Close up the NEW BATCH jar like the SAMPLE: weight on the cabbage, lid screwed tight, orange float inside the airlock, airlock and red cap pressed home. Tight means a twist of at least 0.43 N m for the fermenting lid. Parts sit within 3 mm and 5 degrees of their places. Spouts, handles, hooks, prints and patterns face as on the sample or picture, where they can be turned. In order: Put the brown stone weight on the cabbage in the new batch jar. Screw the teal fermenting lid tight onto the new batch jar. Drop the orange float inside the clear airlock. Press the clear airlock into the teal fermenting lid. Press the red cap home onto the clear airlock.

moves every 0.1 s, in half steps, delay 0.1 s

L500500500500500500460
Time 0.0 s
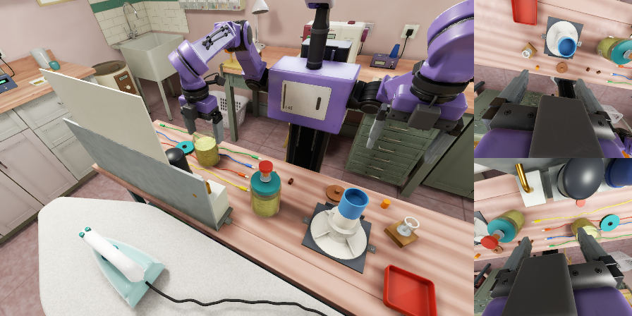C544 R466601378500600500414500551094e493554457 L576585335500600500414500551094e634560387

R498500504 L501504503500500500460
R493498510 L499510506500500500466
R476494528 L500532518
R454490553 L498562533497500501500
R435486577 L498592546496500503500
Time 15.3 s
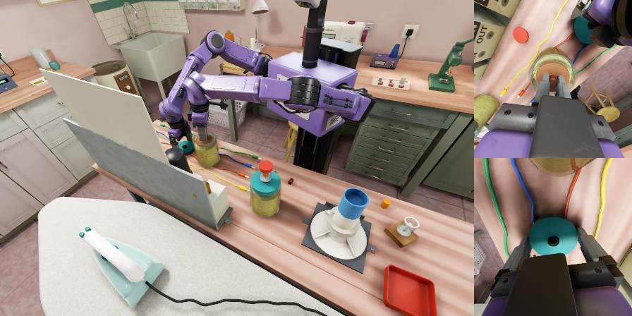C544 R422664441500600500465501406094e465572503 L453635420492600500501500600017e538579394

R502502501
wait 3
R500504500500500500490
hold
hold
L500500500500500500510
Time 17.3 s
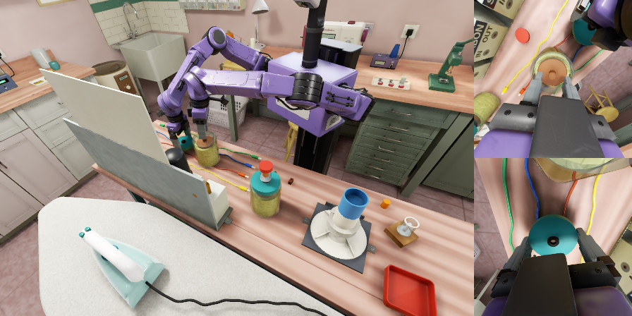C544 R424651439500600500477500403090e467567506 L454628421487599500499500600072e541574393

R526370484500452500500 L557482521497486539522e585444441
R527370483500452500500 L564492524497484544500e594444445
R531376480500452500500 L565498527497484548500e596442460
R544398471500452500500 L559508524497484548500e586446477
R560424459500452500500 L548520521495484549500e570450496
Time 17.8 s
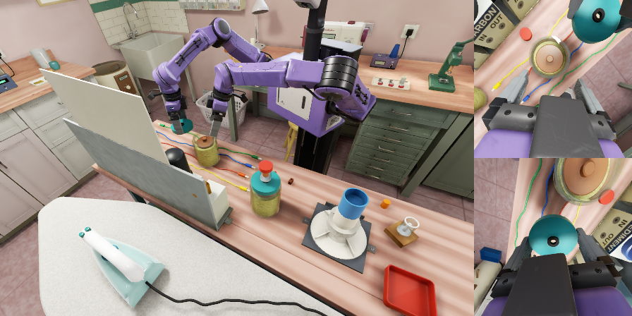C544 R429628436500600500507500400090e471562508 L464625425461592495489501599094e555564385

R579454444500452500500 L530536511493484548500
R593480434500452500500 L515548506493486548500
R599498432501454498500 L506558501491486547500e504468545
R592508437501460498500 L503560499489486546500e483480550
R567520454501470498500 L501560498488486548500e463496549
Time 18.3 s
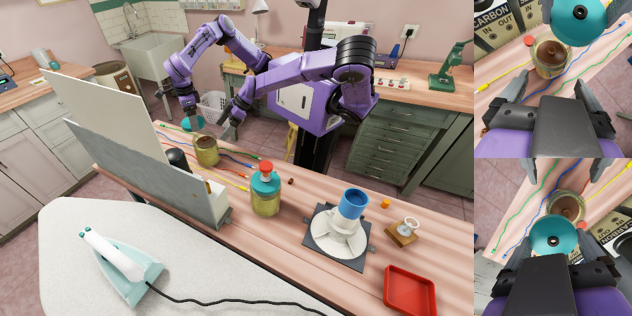C544 R446621425500600500540500408090e476559504 L469633426433573484478501597094e565555388

R542528472498482499500 L497558496488486548500
R518528487 L488554496490488545500
R505520496 L478546495491490538500
L466536491493492530500
L457526487494494520500
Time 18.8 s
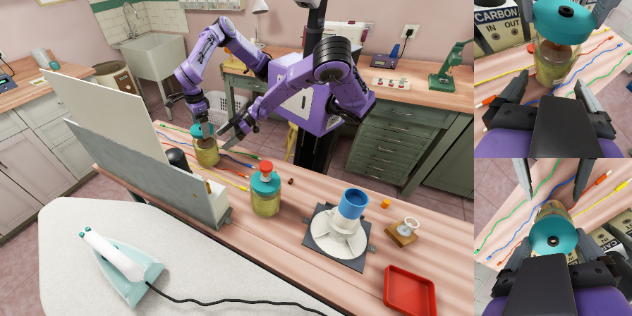C544 R453625420500600500549499413090e476560500 L468645425417549473469500595094e555557396

L462516487496496512500
L472508490
hold
R502500501
hold
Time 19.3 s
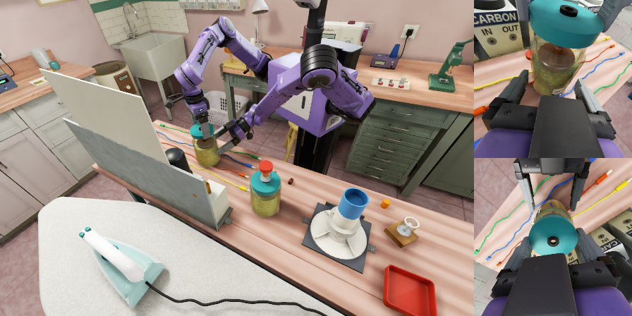C544 R453625420500600499549499413090e476560500 L461647423415542470467500594094e548562399

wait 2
R500504500
R500508500
R500518500
R501526498502500501500
R500532500
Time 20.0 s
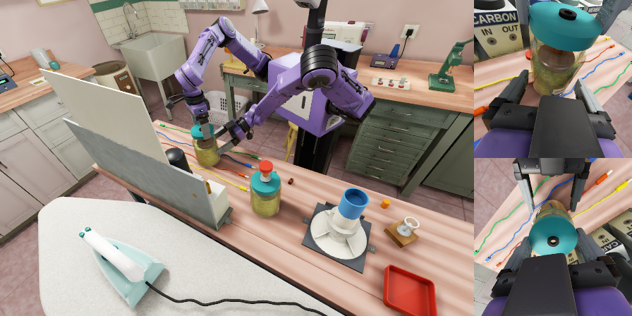C544 R453627420500600499549499413090e476560500 L461647423415542470467500594094e548562399

R503532499
R502524501
R500516500
R500510500
hold
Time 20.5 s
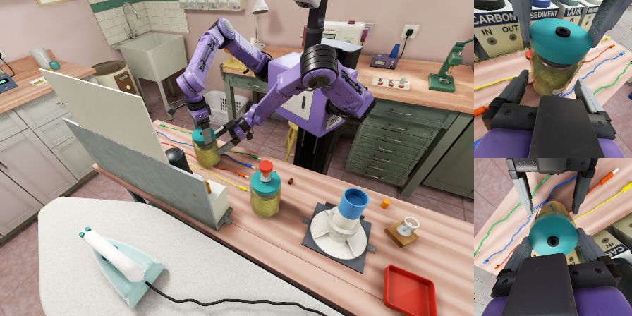C544 R453631420500600500549500413090e475561499 L461647423415542470467500594094e548562399

hold
R500510500500512500500 L495502497
R500510500500530500500 L491500495
R500510500500566500500 L488500494
R500510500499598497500 L488500494
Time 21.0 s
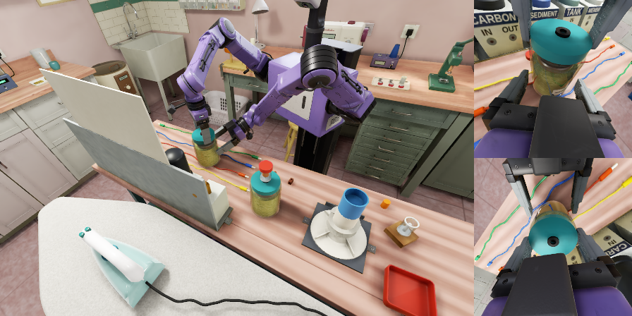C544 R453631420499600500541500409090e476561499 L461647423415542470467500594094e548563399

R500510500498624499500
R500512500498636499500 L495500497
R500512500500642500500
R500512500500644500500
R500512500500644500500
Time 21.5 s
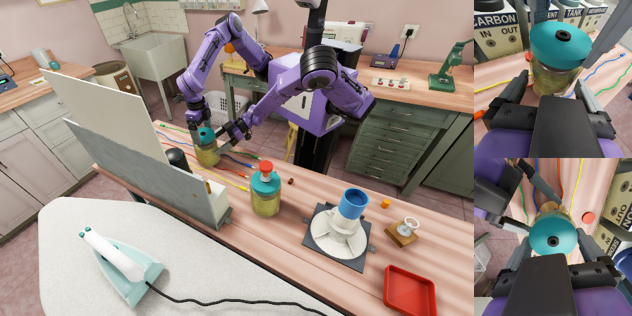C544 R453632420500600500458500409090e484556495 L460647422415542470467500594094e547563398

R500512500500644500500 L498502499
R500512500500644500500
R500512500500644500500
R500512500500644500500
R500512500500644500500e543498470
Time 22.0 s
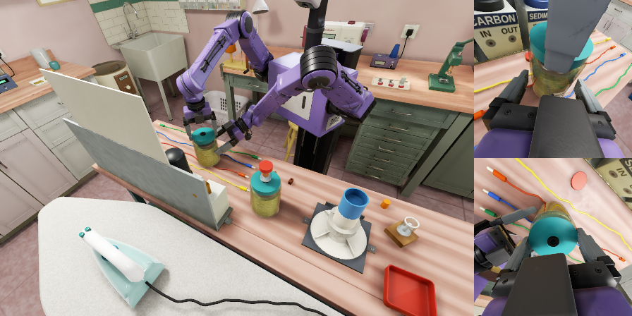C544 R453632420500600500401500485090e494553489 L460647422415542470467500594094e547563398

R500512500500642500500e525500482
R500512500500642500500e512500490
R500512500500644500500e503500495
R500512500501644498500e502502496
R500512500501644498500e496502498
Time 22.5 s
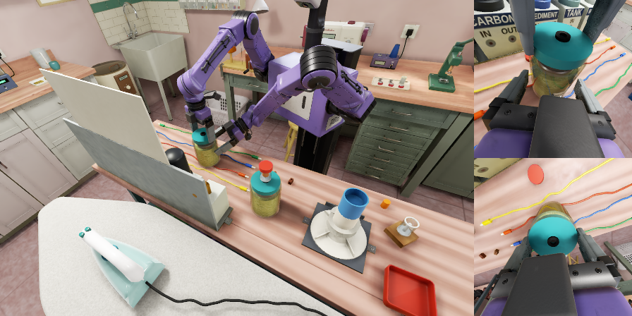C544 R453632420500600499433500574090e499552486 L460647422415542470467500594094e547563398

R500512500501644498500e500502496
R500512500501644498500e496502498
R500512500501644498500e497502496
R500512500500642500500e496502498
R500512500498642499500e498502499
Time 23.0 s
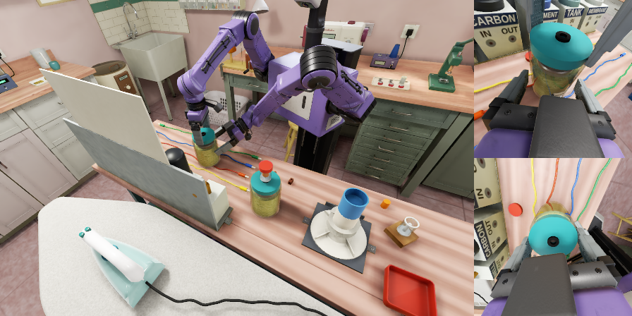C544 R453632420499600500526500597090e500552485 L460647422415542470467500594094e547563398

R500512500498642499500e505504494
R500512500498636499500e503504495
R500512500500610500500e504502493
R500510500500580500500
R500506500500556500500
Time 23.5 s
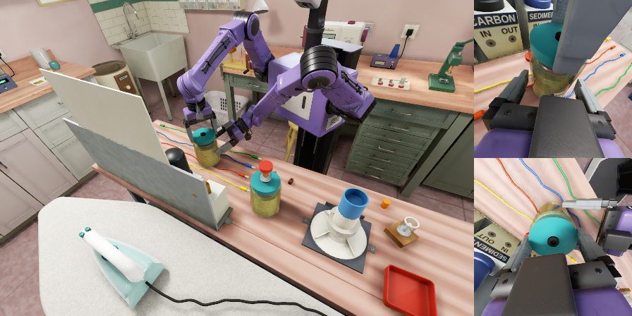C544 R453632420500600500593500536090e500553485 L460647422415542470467500594094e547563398

R500502500500542500510
R500500500500532500500
R499498497500520500500
R500496500500498500500
R500498500500476500500
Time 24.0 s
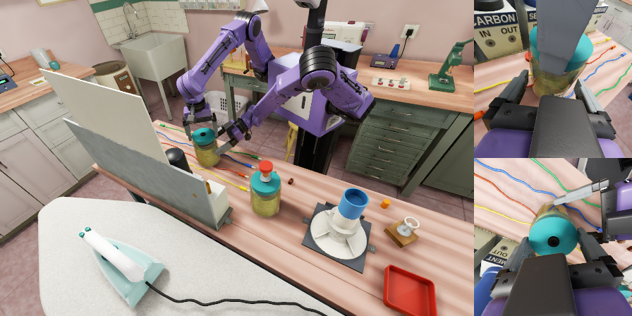C544 R453632420500600500599500516094e502553483 L459647422415542470467500594094e547563398

R500500500500450500500
R500502500500428500500
R500500500500412500500
R501500503500402500500
R501500503500390500500
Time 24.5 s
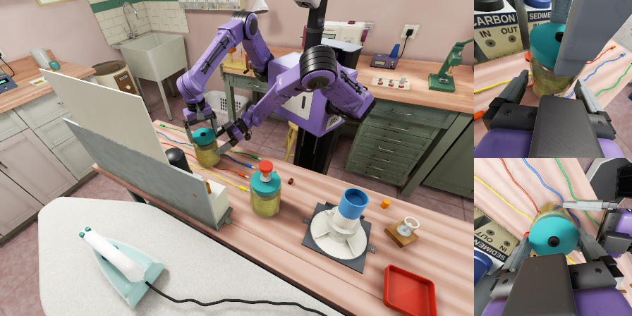C544 R453632420500600500580500560094e498553486 L459647422415542470467500594094e547563398

R500500500500378500500e452506531
R500500500500370500500
R498500499500368500500
R500500500500366500500
R500500500500366500500
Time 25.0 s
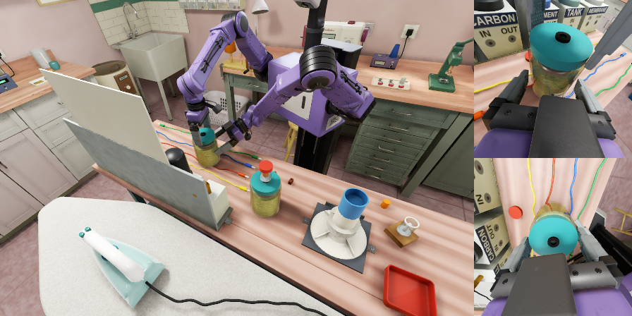C544 R453633420500600500514500599094e490554491 L459647422415542470467500594094e547563398

R500500500500366500500e448522529
R500500500500366500500
R500500500500366500500
R500500500500366500500e451532524
R500500500500366500500
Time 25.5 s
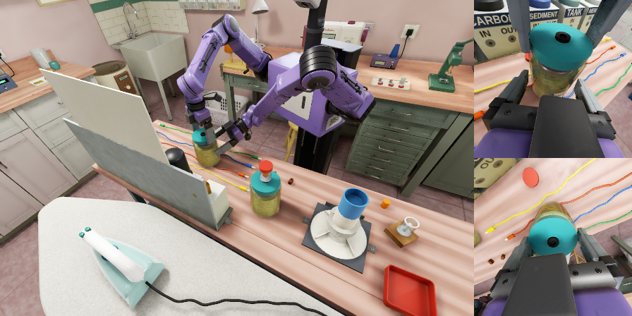C544 R453632420500600500428500569094e480558497 L459647422415542470467500594094e547563398

R500500500500366500500
R500500500500366500500e457536518
R500500500500370500500
R500500500500388500500
R500500500500412500500 L500500500
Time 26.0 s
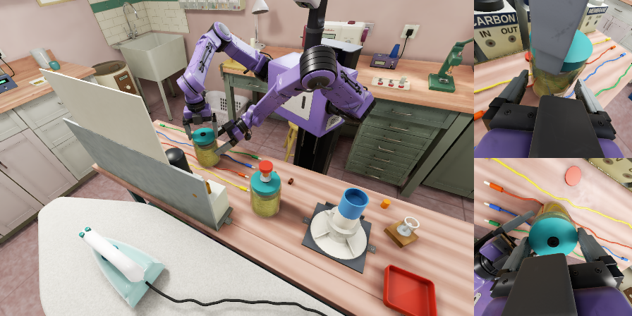C544 R453632420500600500401500484094e471565501 L459647422415542470467500594094e547563398

R500500500500444500500
R500500500500472500489
R500500500500494500500
R500500500500506500500e497502501
Re497502501
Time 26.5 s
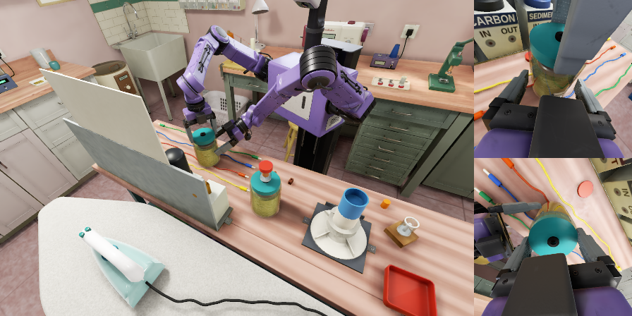C544 R453633420500600500411500454091e468568502 L459647422415542470467500594094e547563398

hold
hold
R502498501500502500490
hold
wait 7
R502498501500512500500 L498500499
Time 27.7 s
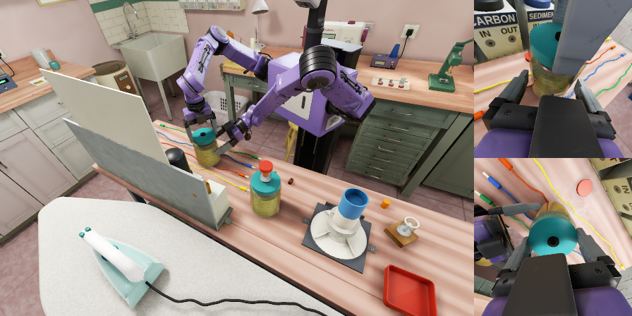C544 R453633420500600500410500457090e468568502 L459647422415542470467500594094e547563398

R502498501500528500500 L496500500
R503498499500564500500 L492500498
R503498499500596500500e528472490 L488498498
R502500501500622500500 L490498497
R502500501500634500500 L492498498
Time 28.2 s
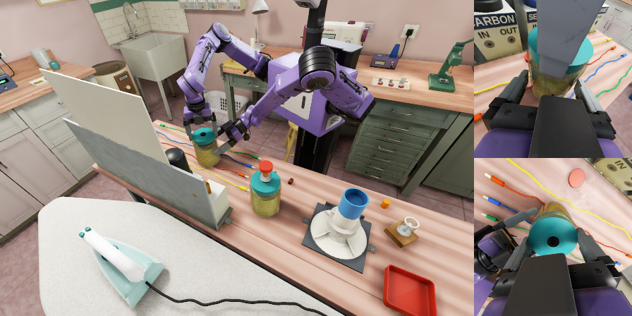C544 R453633420500600500400500501090e472564501 L458648422415543470466500594094e547563398

R503500499500638500500e545464478
R503500499500640500500
R503500499500640500500
R503502499500640500500e550472474
R503502499500640500500 L494498499
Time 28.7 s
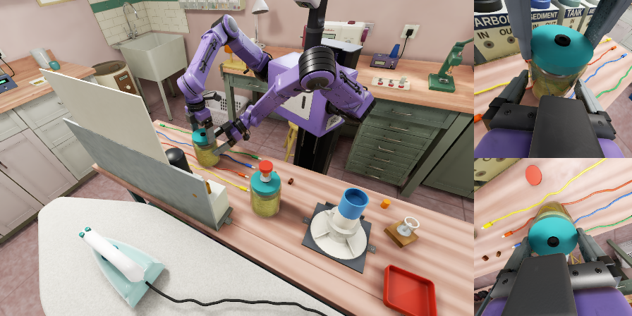C544 R453633420500600500436500577090e479558497 L458648422415543470466500594094e547564398

R503502499500640500500 L492498498
R502502501501638498500 L488498496
R503502499501632498500e547486470 L487498495
R504502500501614498500 L485498494
R504502500501594498500
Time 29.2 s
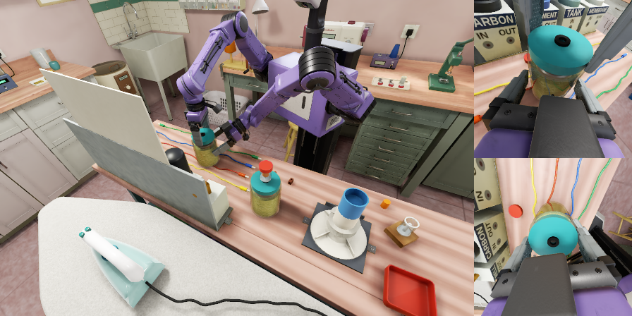C544 R452633420499600500526500597090e490554492 L457648422415543470467500594094e547564398

R506502501501578498500 L487498495
R508502502501570498500
R509504500501568498500
R509504500499566497500
R509504500499566497500
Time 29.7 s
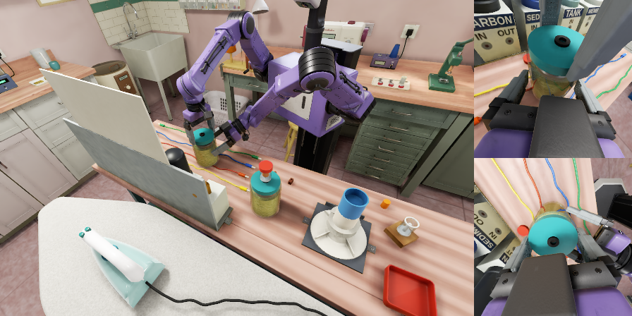C544 R452633420499600500575501567091e497553487 L457647422414543471468500595094e547564398

R509504500499564497500
R508504502501554498500
R507504504501540498500
hold
hold
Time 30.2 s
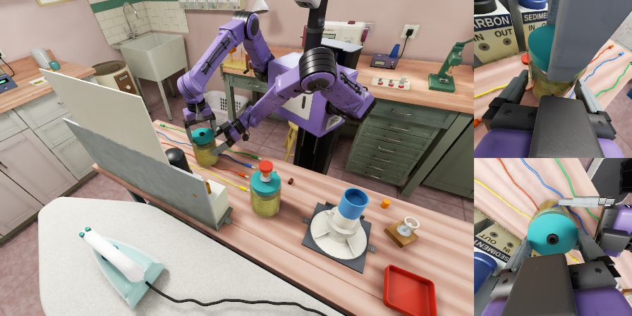C544 R452633420498600499591502542089e500553485 L456647422414543473470501595094e547564398

L492500489
hold
hold
R508504502503506495500
R508502502503504495500 L497500489
R508500502503502495500 L500500491
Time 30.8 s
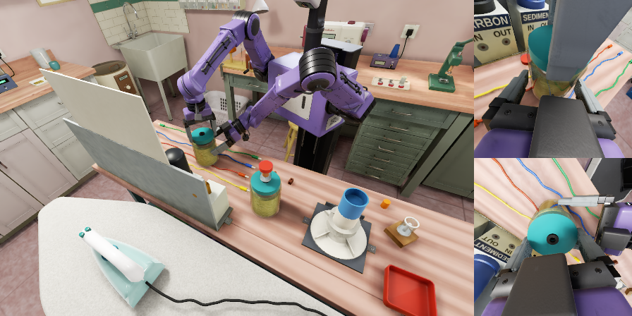C544 R452633420498600499592502540089e501552485 L456647422414542473471500596094e547564397

R507498504502500496500 L504500493
L507500495
L509498496
L513498498
L514498498
